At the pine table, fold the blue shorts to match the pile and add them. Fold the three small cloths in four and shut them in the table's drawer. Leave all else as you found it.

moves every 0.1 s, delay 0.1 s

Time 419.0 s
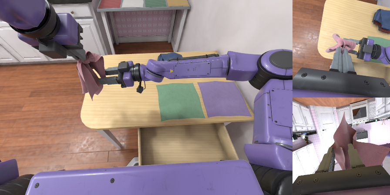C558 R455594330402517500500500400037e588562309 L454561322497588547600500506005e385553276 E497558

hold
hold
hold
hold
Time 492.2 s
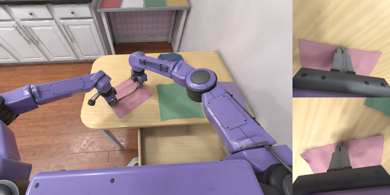C558 R490660370500600500565500424002e546582312 L451660336500600500435500576003e389581285 E497558

hold
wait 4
R500496500 L500496501
R501490500 L500489501500501500500
R501479500500501500500 L500479501
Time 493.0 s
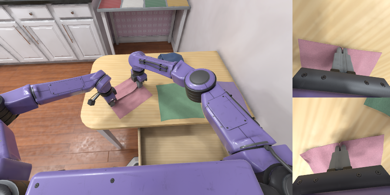C558 R490660369500600500565500424002e546582312 L451660336500600500435500576003e389581285 E497558

R501470500 L500471500
R501465498 L500465501501501500500
R502463498500502500500 L500464501500502500500
R503463497500505500500 L500463503500505500500
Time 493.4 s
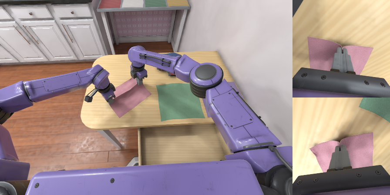C558 R490651369500600500564500424002e549577313 L451651336500600500436500577003e388577284 E497558

R505462496500509500500 L499462505500508500500
R508462493499512500500 L497461509500512500500
R511462490499515500500 L495462513500515500500
R513468489499517500500e523477499 L495468517500517500500
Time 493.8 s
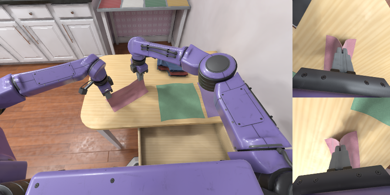C558 R492639368500600500557500418002e553569313 L450639338500600500443500582003e387572283 E497558

R512475490500518500500 L496475520500518500500
R512482491500519500500 L497482523500519500500
R511486493500520500500 L497486525500520500500
R510489493499521500500 L497489528500521500500
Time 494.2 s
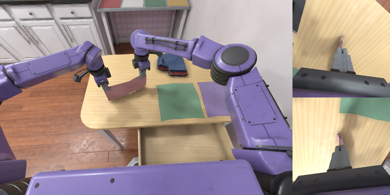C558 R495631365500600501540501408002e560562313 L449631344500600500460500592003e389567285 E497558

R508492494499521500500 L498492529500521500500
R507495495499518500500 L499495528500518500500
R506498497500514500500 L499497523501514500500
R504499498500509500500 L500499515501509500500
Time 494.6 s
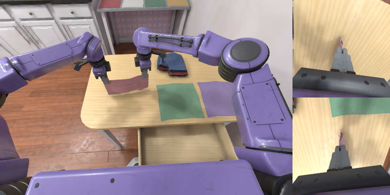C558 R498628363500600500519500402002e563557312 L448628353500600499481501598003e394565289 E497558

hold
hold
hold
hold
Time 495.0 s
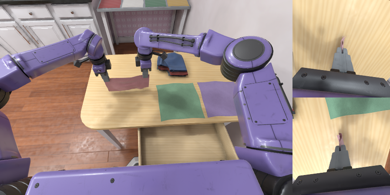C558 R499628363500600500513500401002e564556312 L448628356500600500487500599003e396565290 E497558

hold
hold
hold
hold
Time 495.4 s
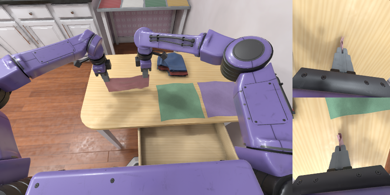C558 R499628363500600500513500401002e564556312 L448628356500600500487500599003e396565290 E497558

hold
hold
hold
hold
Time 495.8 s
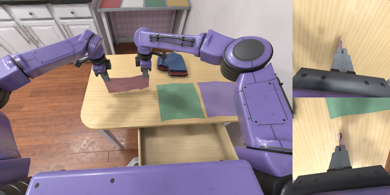C558 R499628363500600500513500401002e564556312 L448628356500600500487500599003e396565290 E497558

hold
hold
hold
hold
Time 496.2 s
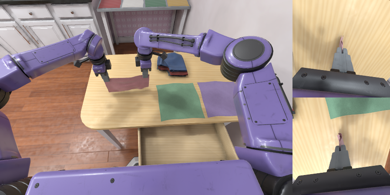C558 R499628363500600500513500401002e564556312 L448628356500600500487500599003e396565290 E497558

hold
hold
hold
hold
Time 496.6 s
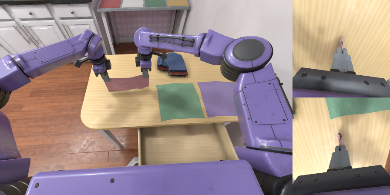C558 R499628363500600500513500401002e564556312 L448628356500600500487500599003e396565290 E497558

hold
hold
hold
R500504497502501500500 L500504498502501501500
R500508493504502500500 L500508495504502501500
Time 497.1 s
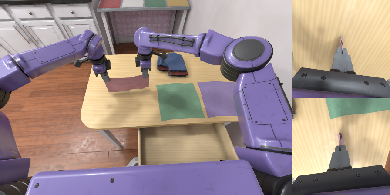C558 R499628363500600500513500401002e564556312 L448628356500600500487500599003e396565290 E497558

R501515487507503501500 L500515491506502501500
R501519482509503501500e517496498 L500520487509503501500
R502523477510503501500 L501523484510503501500
R502524475511503501500 L501524481511503501500
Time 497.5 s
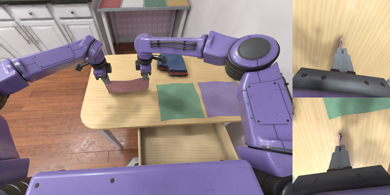C558 R499632360499600506511506401002e567554311 L448632354499600506489494599003e393566288 E497558

R501524473512503501500 L501524478512503500500
R501523472512502501500 L501523476512503500500
R501523470512502501500 L502523474512502500500
R501522470512502501500e500491497 L502522474512502501500
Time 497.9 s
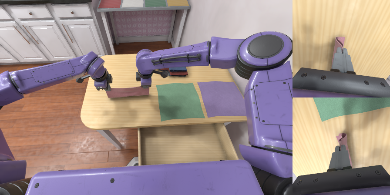C558 R500640352499598519507519402002e571552310 L448640347499598518492481598003e387570283 E497558

R502522470512501501500e496493498 L502522472512501501500e485514481
R502522471513501501500e492493498 L502522471513501501500
R502521471514500500500e487494499 L502521471514501501500
R501520471514500500500 L502520470514500501500
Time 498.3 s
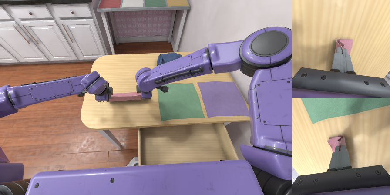C558 R500647342498595532506532405002e570549309 L449647339498595531494468595003e382574277 E497558

R501518471513500501500 L502518471513500500500
R501516473512500501500 L502516472512500500500
R501515474511500501500 L502515474511500500500
R501514476510500501500 L502514475510500501500
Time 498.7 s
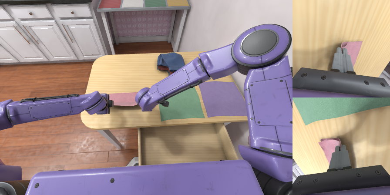C558 R501653333497589545505545411002e565548309 L449653330497589545494455589003e378578272 E497558

R501511480509500501500 L501511479509500501500
R501508484507500500500 L501508484507500501500
R501504490505500500500 L501504491
R500502495 L501502496502500500500
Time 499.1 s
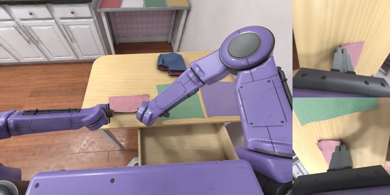C558 R501657326496584554505554416002e559549309 L450657323496584554495446584003e377581269 E497558

hold
L500500500
hold
hold
R500499500500500500510 L500499499500500500510
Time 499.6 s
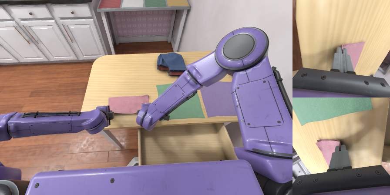C558 R501658325496583556505556417002e557549309 L450657322496583556495444583003e377581269 E497558

R501498500500500500515 L500498499500500500515
R501496499 L500496499
R501494497 L500494497
R500489492e504494498 L501489492
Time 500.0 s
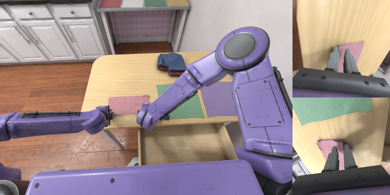C558 R501657325496583556505556417017e557549309 L450657321497583555495444583018e377581269 E497558

R500484488 L501485488
R501484489498501500500 L502484490498502501500
R503485494495500500503 L503485495495505502506
R505485501492500499500 L504485502490509504500
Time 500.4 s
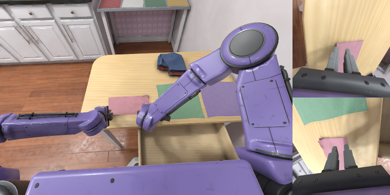C558 R501653322496583556505556417017e559546308 L450653319497583555495445583018e376580267 E497558

R507483505489500499503 L506483506486512505505
R509482507488500500500 L507483507483514506500
R511483507487500500500 L508484507482515506504
R513486507488500500500 L509489506484516506500
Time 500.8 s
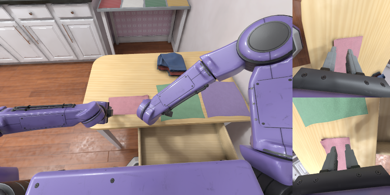C558 R503648323497588547505547412024e566542306 L452648319498590545507456589028e377576269 E497558

R515490508489500500503 L510493507487518505505
R517493509491500500500 L510497508491520504500
R520494509492500499500 L510499508493522504505
R523495509493500499500e530505495 L510499509494523504500
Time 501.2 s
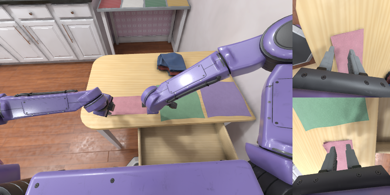C558 R508644325497593536505536407027e575541305 L455645322499595530527471592037e380572274 E497558

R526495509493500499504e532505493 L511500508495523504504
R529496509493500500500 L512500508495523503500
R531496510493500500500 L513500508495523503505
R534496510493500500500 L512499508495523503500
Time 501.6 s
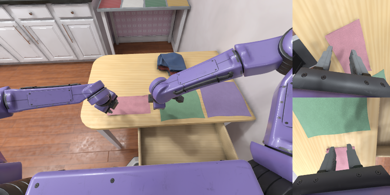C558 R515642328498596529506529404031e585542303 L458645324502597524550478584046e383570278 E497558

R536496511493500499504 L512499508495523503504
R540496511493500499500e536508485 L512500507495523503500
R542497511493500500500 L513500508495523503505
R545498511493500500500 L514500507495523503500
